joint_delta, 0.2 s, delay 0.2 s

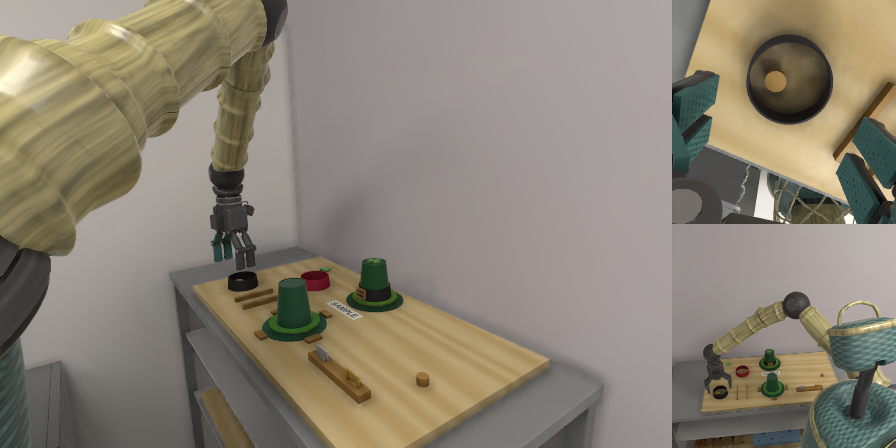R joints 122 -8 39 81 -36 -53 71, 765 182 92, -2 -1 -100, -29 -96 1, 98. Torso joints 621. Base. Camera 15 -531 411, 86 47 -22, 47 -88 -3

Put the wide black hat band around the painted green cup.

R496499497497498506499500 B500500500
